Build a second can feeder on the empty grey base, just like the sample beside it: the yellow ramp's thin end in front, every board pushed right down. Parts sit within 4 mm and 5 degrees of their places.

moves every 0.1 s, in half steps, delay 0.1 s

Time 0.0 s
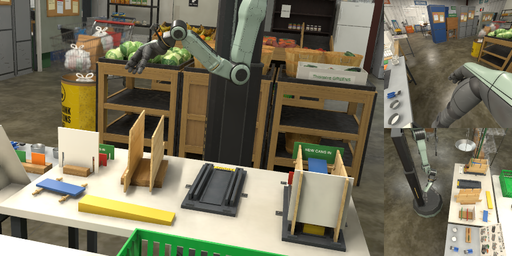C516 R441575729451581467452507587115t519487648i527625649m505626650r484626645e556574747

hold
B500500498
B500500494
B500500488
B500500481
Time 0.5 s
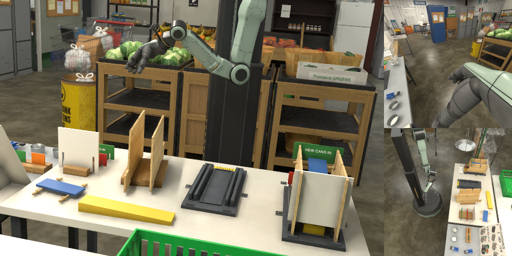C516 R440575731451581468453506588115t519487648i527625649m505626650r484626645e556574747

B500500475
B500500469
R500500503 B500500464
B500500459
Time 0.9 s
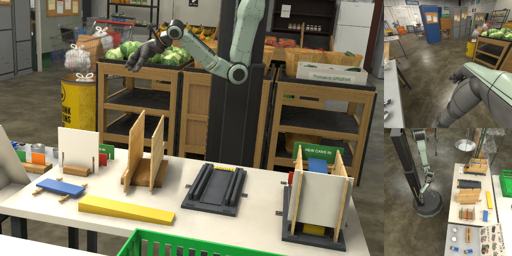C516 R437575742448581472460506592115t519487648i527625649m505626650r484626645e554574747

B500500455
B500500450
B500500446
B500500442
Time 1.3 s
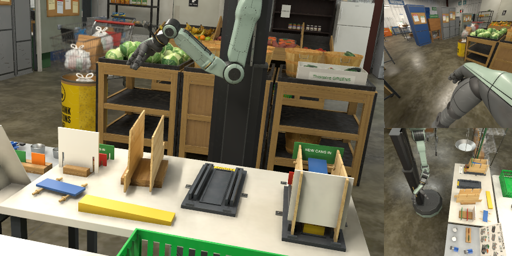C516 R434575761445581480474507596115t519487648i527625649m505626650r484626645e551574749

B500500439
B500500437
B500500435
B500500433
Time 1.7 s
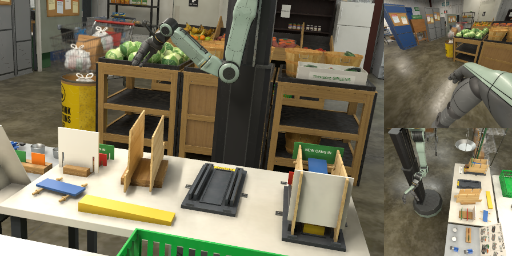C516 R435575785442581491493507600115t519487648i527625649m505626650r484626645e547574752

B500500432
B500500433
B500500433
B500500433
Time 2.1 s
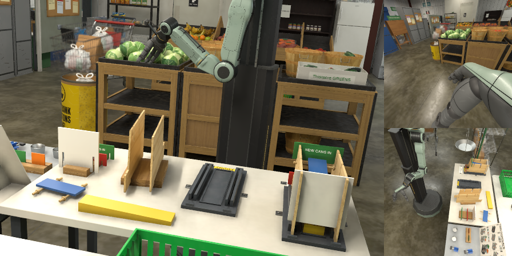C516 R441575812441581503514507599115t519487648i527625649m505626650r484626645e544574756

B500500434
B500500437
B500500439
B500500441
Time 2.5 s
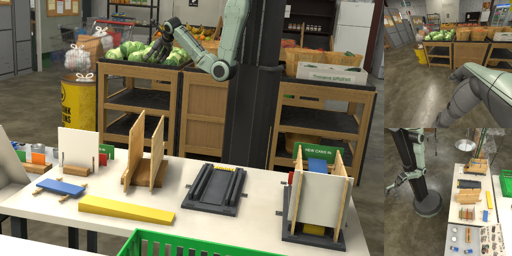C516 R452575836443581515533507594115t519487648i527625649m505626650r484626645e541574760

B500500444
B500500449
B500500454
B500500458
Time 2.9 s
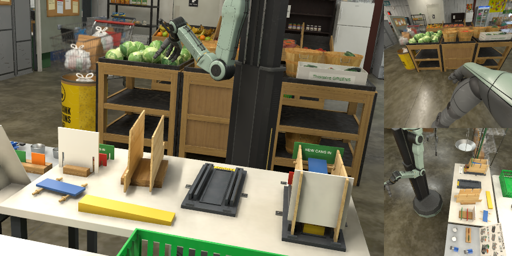C516 R465575854446581524549507587115t519487648i527625649m505626650r484626645e540574764

B500500463
B500500468
B500500474
B500500480
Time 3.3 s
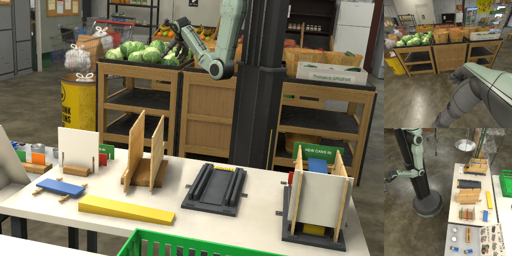C516 R474575864449581530558507581115t519487648i527625649m505626650r484626645e539574767

B500500486
R498500498 B500500492
B501500499
B505500508
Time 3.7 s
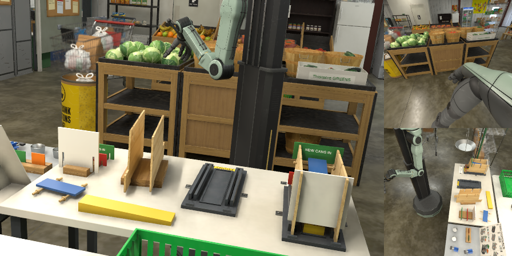C516 R478575867450581532561507579115t519487648i527625649m505626650r484626645e539574768

B513500519
B520501529
R493500495 B526501539
B532501545
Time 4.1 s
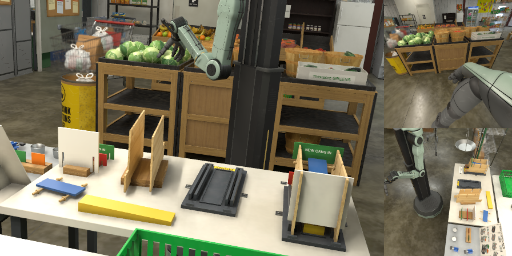C516 R466575858448581528555507583115t519487648i527625649m505626650r484626645e535574764

B537502551
B540502558
R500498496 B542502560
B544503561
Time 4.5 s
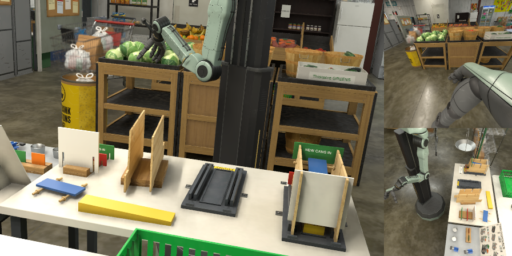C516 R439575831444581519541507591115t519487648i527625649m505626650r484626645e523574751

B544503561
B541502558
R502500500 B538502554
B535502549
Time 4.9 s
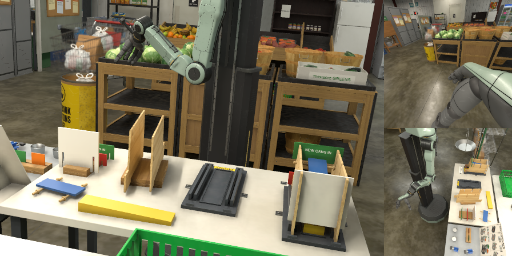C516 R414575794442581509524506597115t519487648i527625649m505626650r484626645e512574732

B530501541
B524501532
B517501524
R502500505 B509501514
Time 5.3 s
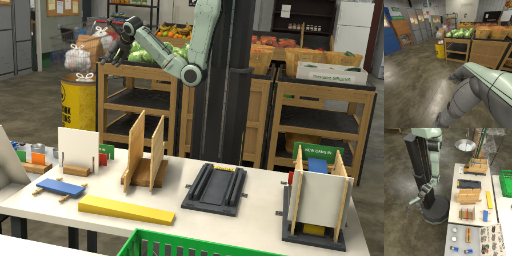C516 R402575769441581502512506599115t519487648i527625649m505626650r484626645e506574718

R504500508
hold
hold
hold
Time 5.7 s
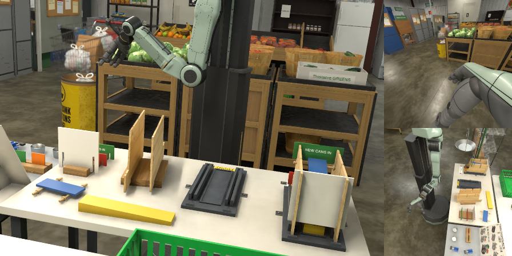C516 R402575767441581501510507599115t519487648i527625649m505626650r484626645e506574715

hold
B500500500 E505500
E526500
E558500
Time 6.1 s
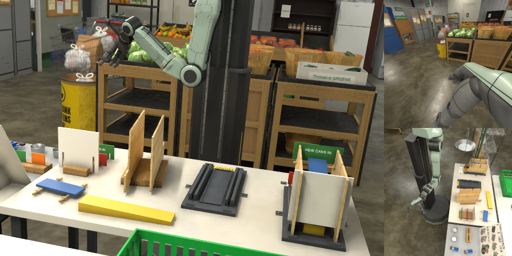C516 R401575767441581501510506599115t519487648i527625649m505626650r484626645e506574715

E590500
E613500
E619500
E608500
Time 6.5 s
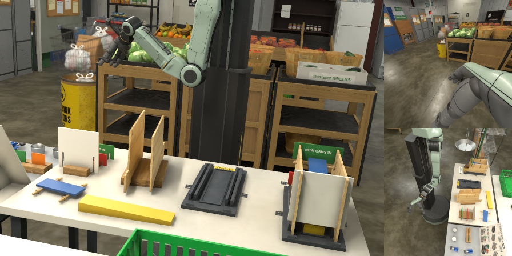C516 R401575767441581501510506599115t519487648i527625649m505626650r484626645e506574715

E581500
hold
hold
hold
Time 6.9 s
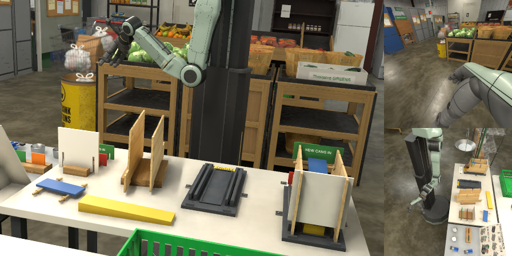C516 R401575767441581501510507599115t519487648i527625649m505626650r484626645e506574715

hold
hold
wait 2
R500502487504496498500t500502501i500497501m500497500r500497500
R502504472505492497500t500506501i500494501m500494500r500494500
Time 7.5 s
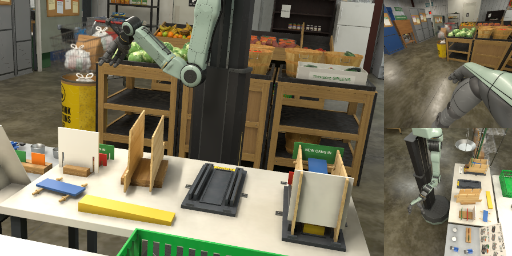C516 R401575767441581501510506599115t519487648i527625649m505626650r484626645e506574715

R503504456509488496500t500509501i500491501m500491500r500491500
R502506441513482494500t500510501i500491500m500490500r500490500
R501508426515476495500t500510500i500491499m500489500r500490500
R503512416517474494500t500510500i500490500m500489500r500490500
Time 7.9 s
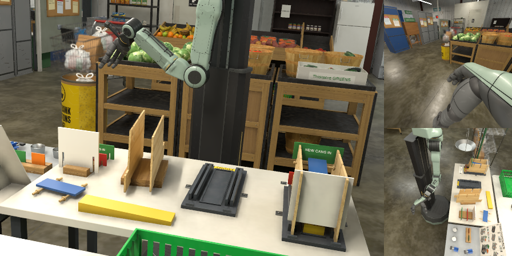C516 R402576758444583501501499600100t520497649i527615650m505616650r484616645e510574713

R504512409516470492500t500510500i500490500m500489500r500489500
R504512404516468492500t500504500i500495500m500495500r500495500
R504512404514468493500t500503500i500496500m500496500r500496500
R504512404513468494500t500498500i500501500m500499500
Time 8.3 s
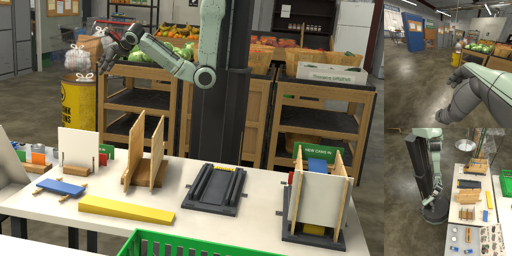C516 R403579738449586501479486597076t520508649i527603650m505603650r484604645e519575712

R506514405513466494500t500507500i500496500m500497500
R506514405511464495500t500499500i500499500m500499500
R507514403509464496500t500499500i500500499
R508514404507464496500t500499500i500501500
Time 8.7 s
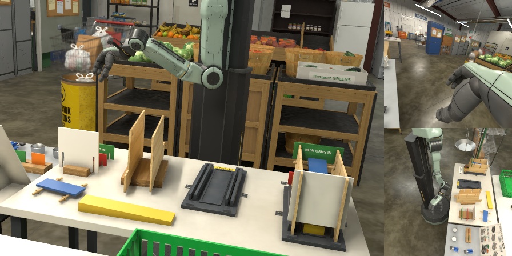C516 R404581716453588499455477586071t520511649i527601650m505601650r484602645e524574714

R508514404508464498500
R509514406506464499500
R509514406505462497500
R511516405505462497500
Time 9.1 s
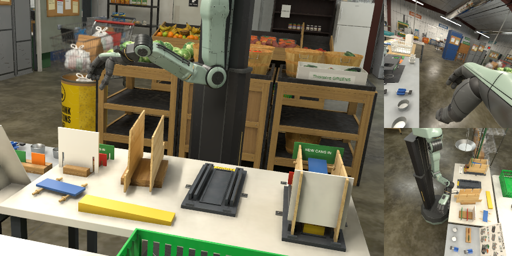C516 R406584695455589493434472569073t520510649i527602650m505601650r484602645e526574717

R511516405506464499500
R512516407505464502500
R515516408505462502500
R517518409504462500500
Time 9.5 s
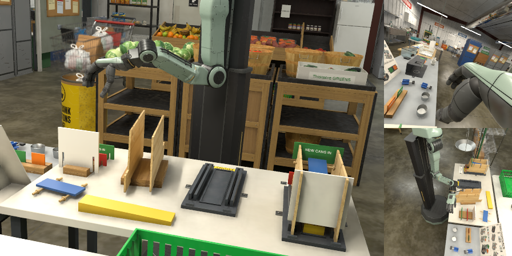C516 R409588674458590487417468546073t520510649i527602650m505601650r484602645e526574719

R520518410503464501500
R520518410504464503500
R523520411504464503500
R523522412504464503500
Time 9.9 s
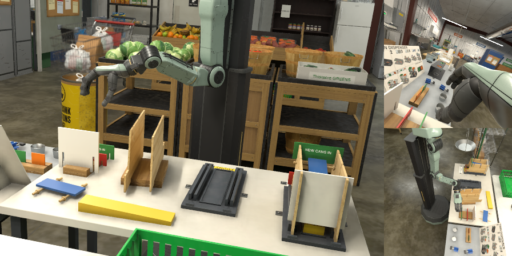C516 R413592653461590481408465520073t520510649i527602650m505601650r484602645e524574719

R524522414504462504500
R524520414506462504500
R526522413506464504500
R523522412506464504500
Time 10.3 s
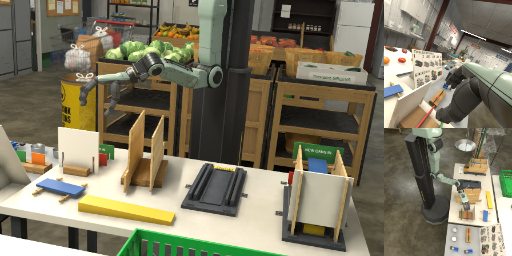C516 R419597634465590476408462493073t520510649i527602650m505601650r484602645e522574718

R523524412506464504500
R522522413506464504500
R522522413508464503500
R522522413510466502500
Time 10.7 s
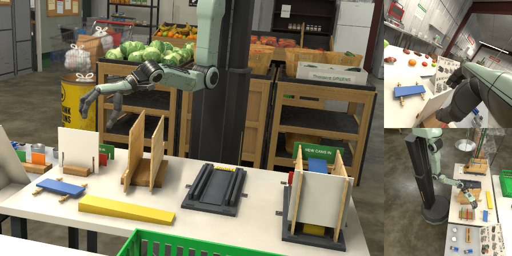C516 R425602614469591473415460466073t520510649i527602650m505601650r484602645e517575713

R523524412510466502500
R523524412512466501500
R524524414513466500500
R525526416513466500500
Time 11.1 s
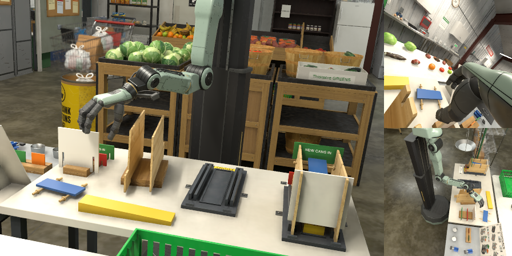C516 R430608595474593474428463441073t520510649i527602650m505601650r484602645e511574703

R526526418515468499500
R530526416516468496500
R531526418516468496500
R531526420518468496500
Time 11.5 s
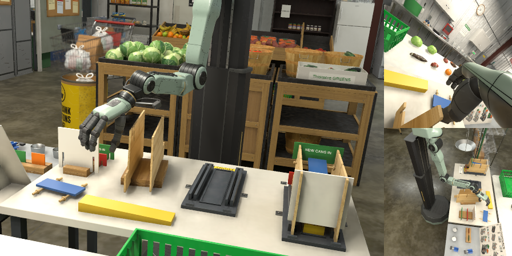C516 R437614577480596480445472421073t520510649i527602650m505601650r484602645e504571689

R532524421517470494500
R531524424517470494500
R530522429517472494500
R527520437514476493500
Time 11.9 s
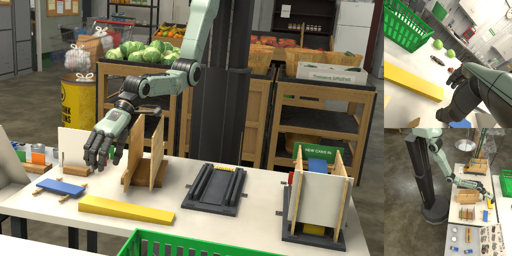C516 R445620560487599491465486407073t520510649i527602650m505601650r484602645e497564672

R522516451512482492500
R516512461510486493500
R513506471507490496500
R509504482504494498500
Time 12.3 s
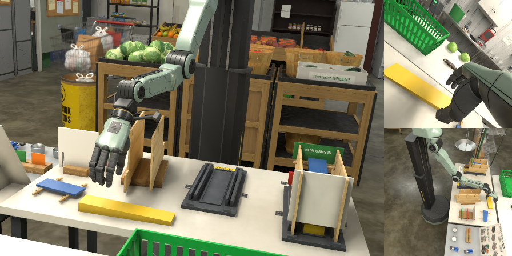C516 R451625548492600500479498402073t520510649i527602650m505601650r484602645e492555657

R504502491501496497500
hold
hold
hold
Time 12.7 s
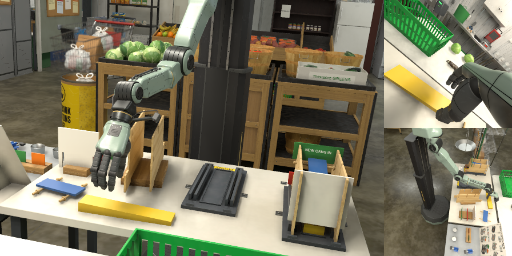C516 R452625546493600501482500402073t520510649i527602650m505601650r484602645e490552653

hold
R500510500e500510500
R500526500e500528500
R500540500e500540500
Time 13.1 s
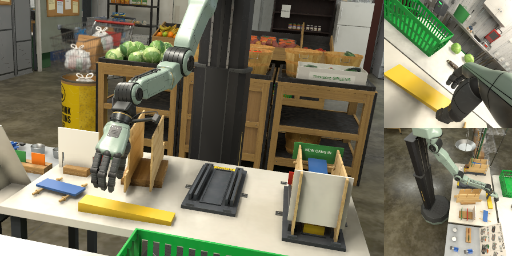C516 R452627546493600501482500402073t520510649i527602650m505601650r484602645e490552653

R500546500e500542500
R500542500e500540500
R500528500e501536502
R500512500e501520502
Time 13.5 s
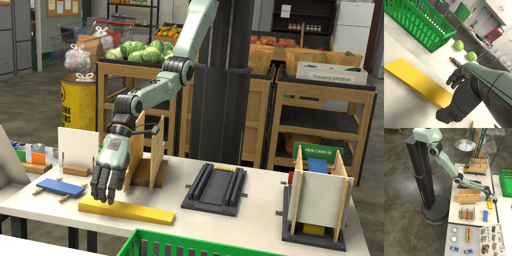C516 R452636546494600501482500402073t520510649i527602650m505601650r484602645e490561653

hold
hold
hold
hold
R498504492
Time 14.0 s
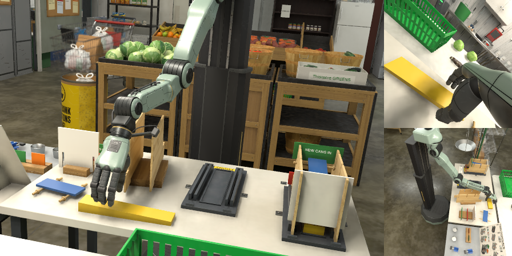C516 R452637546494600501482500402073t520510649i527602650m505601650r484602645e490564653

R496510484
R496520488
R498528496
R501526502
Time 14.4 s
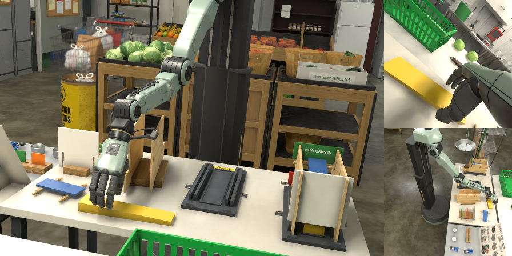C516 R451640544494600501482500402073t520510649i527602650m505601650r484602645e489561650

R500518500
R500510500
hold
hold
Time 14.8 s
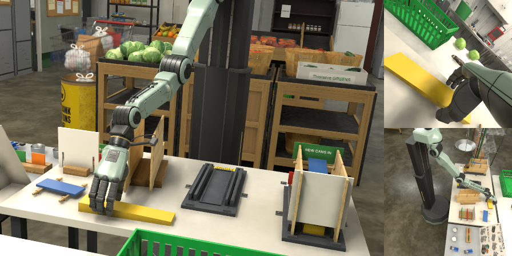C516 R451644544494600501482500402073t520510649i527602650m505601650r484602645e488559648

hold
Rt500502500i500497500m500496500r500497500
Rt500503500i500495500m500495500r500495500
Rt500504500m500495500r500495500
Ri500495500m500495500r500495500
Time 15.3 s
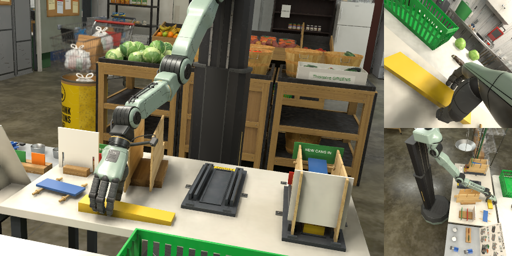C516 R451644544494600501482500402067t520512649i527598650m505597650r484599645e488559648

Rt500504500i500495500m500495500r500495500
Ri500495500m500495500r500495500
Rt500504500i500495500m500495500r500495500
Rt500504500i500495500m500501500r500495500
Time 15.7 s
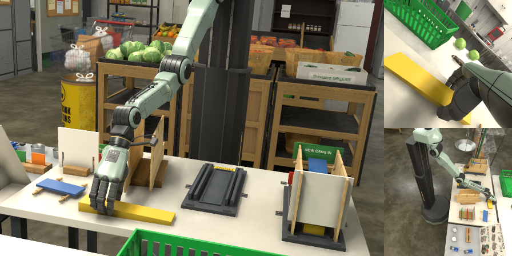C516 R451644544494600501482500402057t520516649i527592650m505592650r484593645e488559648

Rt500504500i500495500m500502500r500495500
Rt500506499i500496499m500497499r500494500
Rt501521497i500489498m500491499r500497499
Rt502535492i500482496m500488498r500495499
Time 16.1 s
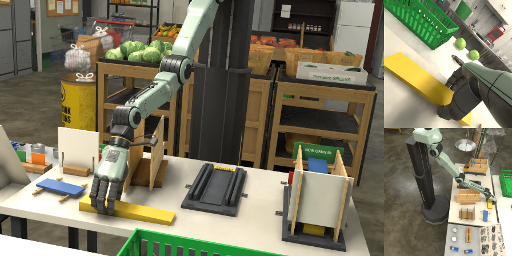C516 R451644544494600501482500402053t520518649i527589650m505590650r484588646e488559648

R500500500t503539490i500480495m500490497r500494499
Rt503540489i500477495m500488497r500495499
R500500500501500502500r500494499
Rt502539489i499477494
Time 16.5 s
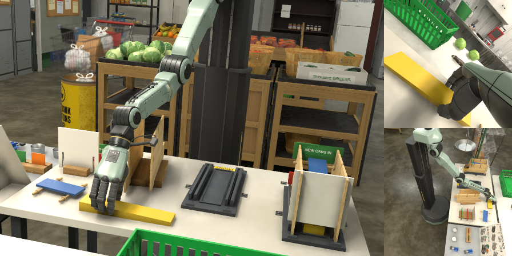C516 R451644544493600501483500402050t521520649i527589650m505588650r484588645e488559648

R500500500500500500500m501487497
R500494500
R500484500
R500474500
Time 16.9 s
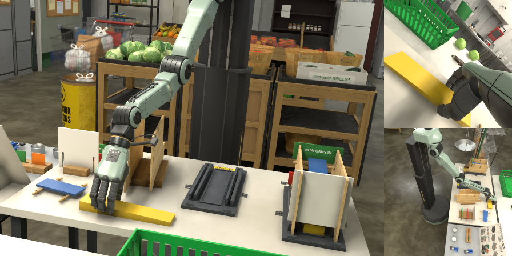C516 R451643544493600501483500402049t521520649i526588650m505588650r483587645e489559649

R500468500
R500468500
R500474500
R500484500t500539489m500488496
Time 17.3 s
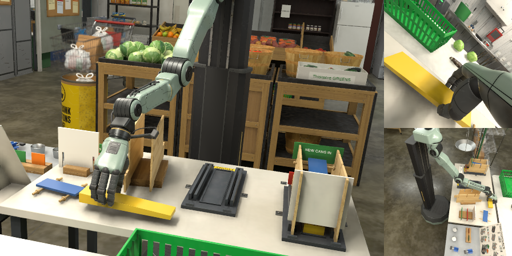C516 R451637544493600501483500402049t521520649i526588650m505588650r483587645e490562651

hold
hold
hold
R512488496499496498500
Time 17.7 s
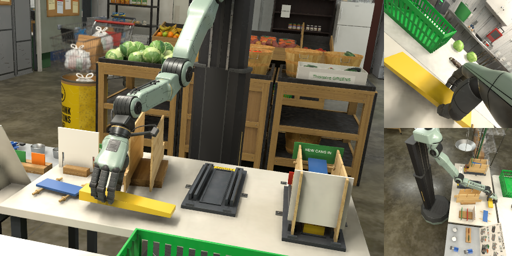C516 R451636544493600501483500402049t521520649i526588650m505588650r483587645e490562651

R524478495497490499500
R538470495496484500500
R547466499494478501500
R556466505491474500500t499539489r501495499
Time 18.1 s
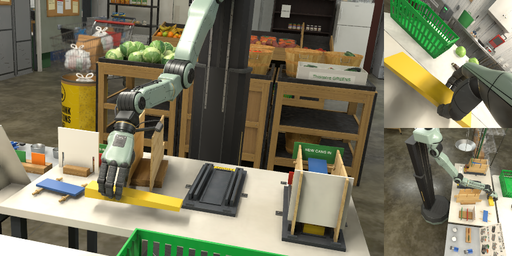C516 R457631543493600498492497400049t521520649i526588650m505588650r483587645e492564653

R563466511488470499500
R567470518487466502500
R566474525488464504500
R566480530490464503500
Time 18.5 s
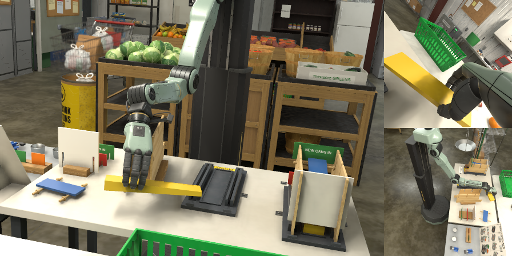C516 R472624545492599487516489402049t520520649i526588650m505588650r484587645e497570660

R568484533492464502500
R565488537495464503500
R564492539496464502500
R564496544496464502500
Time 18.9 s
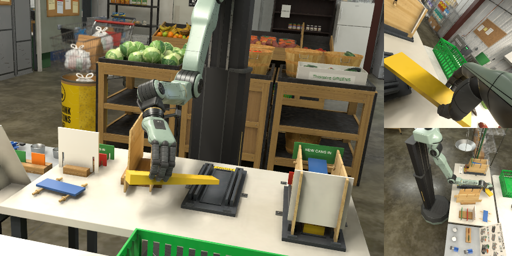C516 R486620552493598479543484411049t520520649i526588650m505588650r484587645e501576669

R562500548497464504500
R558504549499464503500
R558506549501464502500
R556508550504462503500t498539489
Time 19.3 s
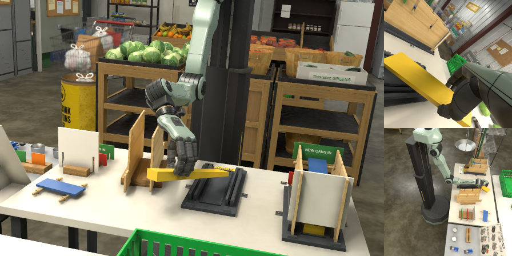C516 R500621563496597475566484427049t520520649i526588650m505588650r484587645e505579676

R556508550505462502500
R556508546505464502500
R556510546507464501500
R555512544507464501500
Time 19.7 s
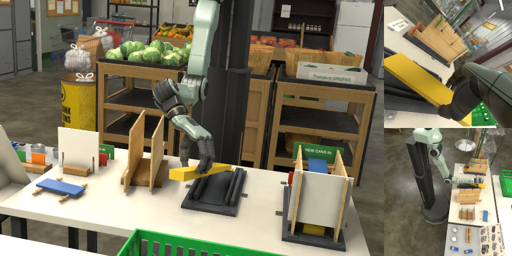C516 R513623573500597477584487448049t519519649i526588650m505588650r484588645e507581680

R554512540509464500500
R551516535511468499500
R543518528509472500500
R535524521507476501500
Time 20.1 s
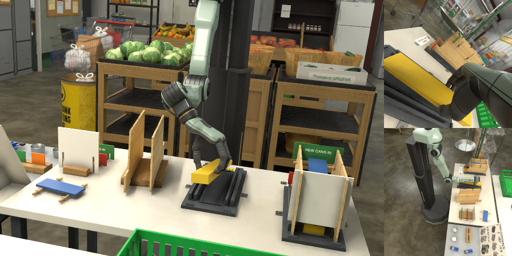C516 R525626582504598483595491470049t519519649i526588650m505588650r484588645e509581680

R525528514506482499500
R515526508506490499500
R506522504
hold
